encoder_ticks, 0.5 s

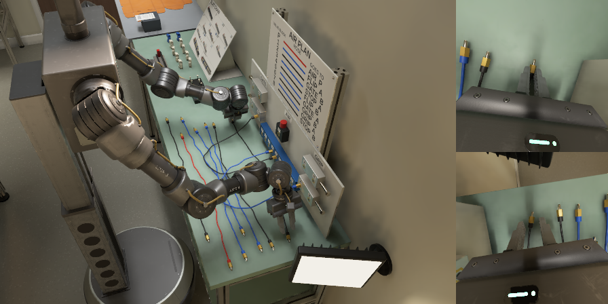R joints 29 15 -29 66 49 -92 53, 569 -399 54, 5 -41 -91, -99 -12 0, 30. L joints 33 4 -36 55 23 -93 97, 582 247 21, 0 39 -92, 100 4 2, 10. Torso joints 940. Base. Camera 146 -1047 1177, 21 67 -71, 95 -31 0
2376,2216,1719,2795,2608,997,2656,30,2426,2088,1639,2674,2309,993,3155,10,940,0,0,2048

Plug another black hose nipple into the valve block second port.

2379,2208,1729,2783,2601,1008,2655,30,2434,2081,1634,2639,2306,1002,3161,0,939,0,0,2048
